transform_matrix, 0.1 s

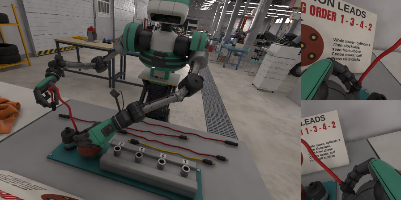R 571 -354 155, 28 68 -68, 92 -38 -1, 12, tips 17 33 124, 24 61 125, 10 60 125, -10 43 56, -22 42 51. L 663 -142 121, 0 -84 -55, -100 1 -1, 11, tips 18 -35 124, 24 -62 125, 7 -60 124, -10 -43 56, -22 -42 51. Base. Camera 989 176 523, -86 -19 -48, -28 95 11
right matrix: 0.264 0.923 0.279 0.571 0.625 -0.384 0.679 -0.354 0.735 -0.005 -0.679 0.155; gripper: 0.012; thumb: 0.017 0.033 0.124; index: 0.024 0.061 0.125; middle: 0.010 0.060 0.125; ring: -0.010 0.043 0.056; little: -0.022 0.042 0.051
left matrix: -0.014 -1.000 0.000 0.663 -0.548 0.008 -0.837 -0.142 0.837 -0.011 -0.548 0.121; gripper: 0.011; thumb: 0.018 -0.035 0.124; index: 0.024 -0.062 0.125; middle: 0.007 -0.060 0.124; ring: -0.010 -0.043 0.056; little: -0.022 -0.042 0.051
base: 0.000 0.000 0.000

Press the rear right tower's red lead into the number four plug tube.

right matrix: 0.267 0.923 0.277 0.573 0.624 -0.384 0.680 -0.355 0.734 -0.009 -0.679 0.152; gripper: 0.000; thumb: 0.021 0.065 0.109; index: 0.021 0.047 0.119; middle: 0.005 0.043 0.115; ring: -0.011 0.043 0.056
left matrix: -0.054 -0.995 -0.078 0.663 -0.559 0.095 -0.824 -0.142 0.827 -0.001 -0.562 0.109; gripper: 0.000; thumb: 0.020 -0.068 0.107; index: 0.020 -0.042 0.118; middle: 0.006 -0.044 0.116; little: -0.021 -0.041 0.051
